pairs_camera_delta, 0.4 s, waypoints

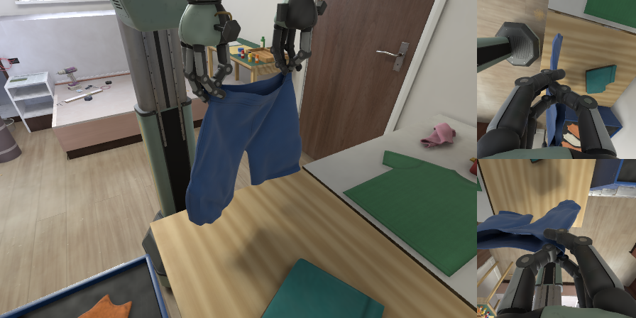R -53 -133 500, 1 81 58, -81 35 -48, 0, tips 0 2 142, 23 -10 141, 0 14 150, -23 -9 141. L 124 -216 608, 1 81 58, 60 47 -65, 0, tips 0 -4 140, 23 4 141, 0 -17 149, -23 4 142. Base. Camera 594, 0 -81 -59

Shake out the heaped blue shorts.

R: position x=+16 y=+15 z=-25 rotation rx=-3.2 ry=+1.5 rz=-0.8 thumb thumb_x=+0 thumb_y=+14 thumb_z=-9 index index_x=+0 index_y=+0 index_z=+0 middle middle_x=+0 middle_y=-24 middle_z=-10 ring ring_x=+0 ring_y=-1 ring_z=-1 | L: position x=+18 y=+17 z=-27 rotation rx=-3.1 ry=+1.8 rz=-0.9 thumb thumb_x=+0 thumb_y=-10 thumb_z=-6 index index_x=+0 index_y=-1 index_z=+0 middle middle_x=+0 middle_y=+23 middle_z=-9 ring ring_x=+0 ring_y=+0 ring_z=+0 | base forward=+0 left=+0 turn_left=+0.0
